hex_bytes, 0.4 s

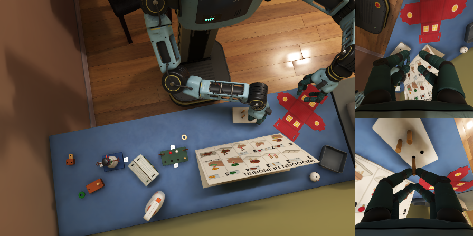R 361 1055 200, 32 93 -20, 56 -2 83, 3, tips 18 -9 131, 19 10 131, -19 7 130, -19 -5 130. L 493 901 262, -18 96 -20, 68 -3 -74, 17, tips 18 17 131, 19 -16 131, -19 -17 131, -19 16 131. Base. Camera 1869, 0 98 18, 100 0 0

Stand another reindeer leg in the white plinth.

8357F68777F47F5808FFF800800800800800800800800800800800800800800800800800800D96800800800800800800800800800800800800800800800
